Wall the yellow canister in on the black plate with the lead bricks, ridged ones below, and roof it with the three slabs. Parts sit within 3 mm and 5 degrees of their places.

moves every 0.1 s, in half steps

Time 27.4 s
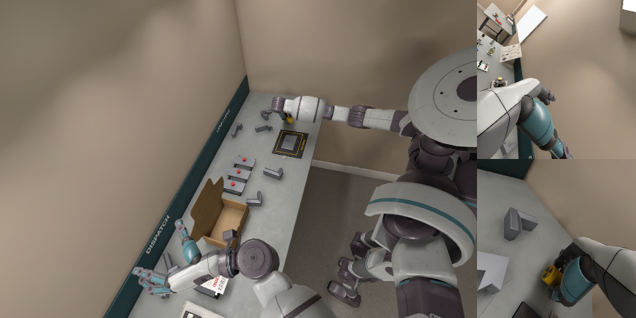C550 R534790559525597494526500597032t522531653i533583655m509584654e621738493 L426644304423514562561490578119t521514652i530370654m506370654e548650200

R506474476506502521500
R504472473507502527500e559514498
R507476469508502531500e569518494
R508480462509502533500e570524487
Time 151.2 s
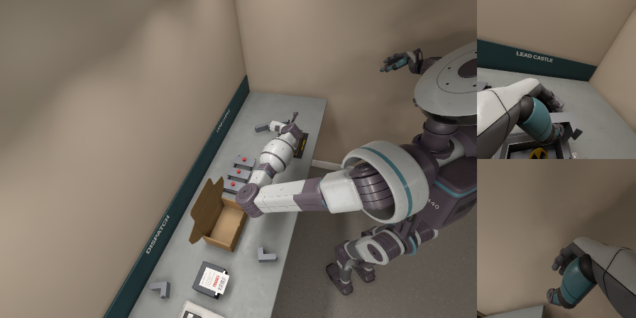C550 R664709552432555549558500581042t522527653i534590654m509589654e779664441 L521771528530567568593494465019t521462653i533423654m509422655e475732381

L501510491e500502494
L501510493e503504497
L500510494e504504499
L500506496e502504499
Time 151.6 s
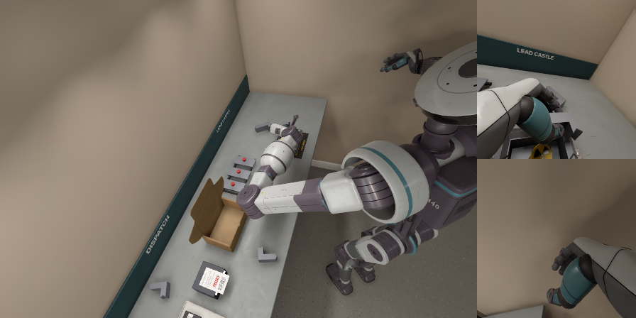C550 R664709552432555549558500581042t522527653i534590654m509589654e779664440 L521775528530567568593494464019t521462653i533423654m509422655e476733380

L500506496e502504499
L501506497e503504501
L499502498e503500501
Le502500499
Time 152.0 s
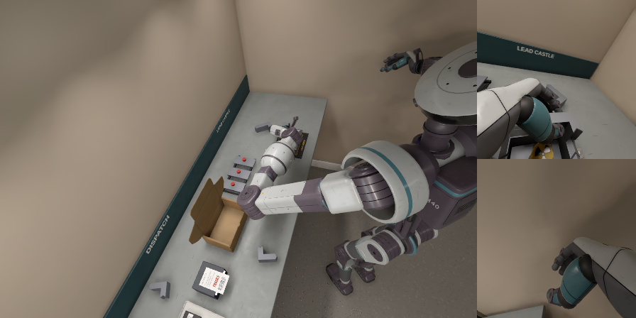C550 R664709552432555549558500581042t522527653i534590654m509589654e779664441 L521777528530566568593494464019t522462653i533423654m509422654e476734379

L500500496
hold
hold
L499494498
hold
